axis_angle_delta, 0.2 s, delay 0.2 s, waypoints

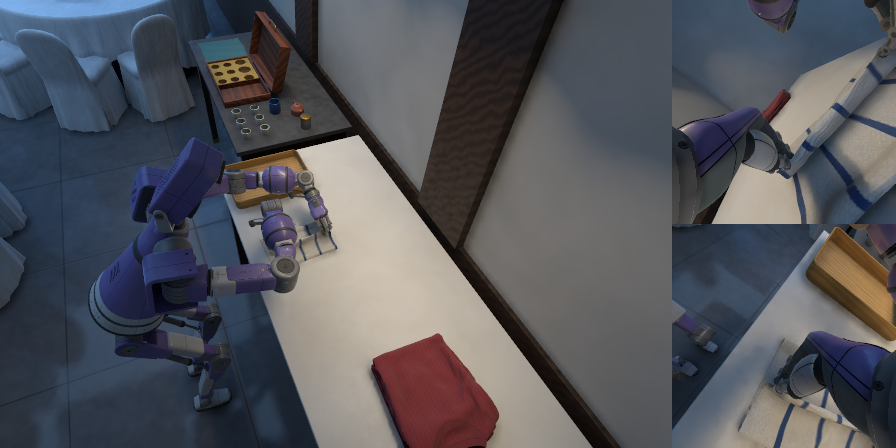R 409 66 46, -1 -43 -90, 0 90 -43, 0, tips 14 43 124, 22 50 126, 3 50 126, -13 47 122. L 637 77 46, 22 -42 -88, 11 91 -41, 0, tips 12 -43 125, 22 -50 126, 3 -52 126, -13 -47 122. Base. Camera 198 -1021 1416, 27 61 -75, 93 -37 4

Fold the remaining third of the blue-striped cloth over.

right position: -0.1 -0.1 0.1; rotation: 0.99 0.15 0.04 0.6; thumb: 0.6 4.0 -2.4; index: -0.4 -2.5 -1.3; middle: 0.2 -1.4 -0.8; ring: 0.0 0.0 0.0
left position: 0.0 -0.1 0.0; rotation: 0.98 -0.15 -0.14 0.2; thumb: 0.9 -4.2 -2.5; index: -0.4 2.6 -1.4; middle: 0.2 1.4 -0.8; ring: 0.0 0.0 0.0
base: 0.0 0.0 0.0
